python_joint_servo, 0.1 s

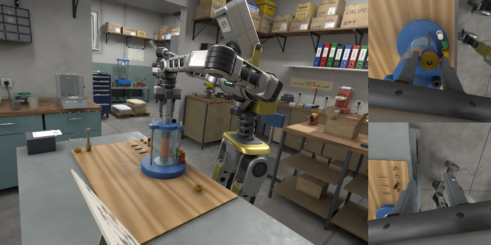R joints 106 70 -87 104 -79 107 -94, 400 -349 1151, 0 0 -100, -76 -65 0, 47. L joints 108 26 -102 100 -74 84 165, 423 68 1084, 0 0 -100, -100 -7 0, 37. Torso joints 483. Base. Camera 573 960 1301, -25 -93 -26, -97 23 9
right.servo_j([1.858, 1.220, -1.511, 1.816, -1.386, 1.863, -1.646])
right.gripper.move(0.047)
left.servo_j([1.890, 0.447, -1.783, 1.739, -1.296, 1.461, 2.881])
left.gripper.move(0.037)
torso.move(0.483)
base.move(0.000, 0.000, 0.000)

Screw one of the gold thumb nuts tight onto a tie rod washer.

right.servo_j([1.855, 1.222, -1.512, 1.818, -1.388, 1.859, -1.645])
left.servo_j([1.887, 0.447, -1.783, 1.740, -1.300, 1.459, 2.691])
left.gripper.move(0.019)
torso.move(0.485)
